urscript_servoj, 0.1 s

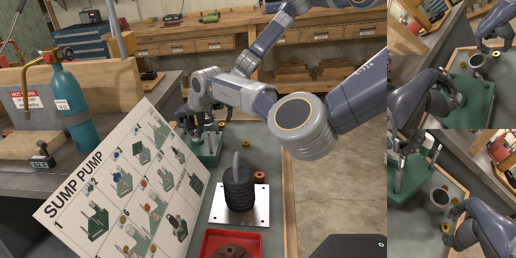R joints 60 81 -123 91 36 -37 73, 523 -307 43, -1 0 -100, 99 -11 -1, 36, tips 15 21 124, 23 72 125, 6 73 125, -10 40 66, -21 39 60. L joints -2 62 -68 54 51 -51 5, 592 -123 98, 2 -2 -100, -68 73 -3, 10, tips 15 -35 123, 23 -62 125, 6 -59 124, -10 -41 61, -21 -40 55. Torso joints 605. Base. Camera 441 638 546, 18 -85 -49, -98 -12 -15
servoj([1.0507, 1.4132, -2.1421, 1.5911, 0.6263, -0.6532, 1.2759]) # right
rq_move(160) # right
set_thumb([0.015, 0.021, 0.124]) # right
set_index([0.023, 0.072, 0.125]) # right
set_middle([0.006, 0.073, 0.125]) # right
set_ring([-0.010, 0.040, 0.066]) # right
set_little([-0.021, 0.039, 0.060]) # right
servoj([-0.0362, 1.0743, -1.1848, 0.9442, 0.8980, -0.8849, 0.0873]) # left
rq_move(228) # left
set_thumb([0.015, -0.035, 0.123]) # left
set_index([0.023, -0.062, 0.125]) # left
set_middle([0.006, -0.059, 0.124]) # left
set_ring([-0.010, -0.041, 0.061]) # left
set_little([-0.021, -0.040, 0.055]) # left
set_torso([0.605])
set_base([0.000, 0.000, 0.0000])

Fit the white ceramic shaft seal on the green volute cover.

servoj([1.0537, 1.4131, -2.1415, 1.5957, 0.6220, -0.6556, 1.2783]) # right
set_index([0.024, 0.071, 0.125]) # right
set_middle([0.006, 0.072, 0.124]) # right
set_ring([-0.010, 0.041, 0.065]) # right
set_little([-0.021, 0.039, 0.059]) # right
servoj([-0.0095, 1.1012, -1.1735, 1.0315, 0.8740, -0.9654, 0.1519]) # left
rq_move(149) # left
set_thumb([0.015, -0.019, 0.124]) # left
set_index([0.023, -0.074, 0.125]) # left
set_middle([0.006, -0.075, 0.125]) # left
set_ring([-0.010, -0.039, 0.063]) # left
set_little([-0.021, -0.039, 0.060]) # left
set_base([0.000, 0.000, 0.0003])
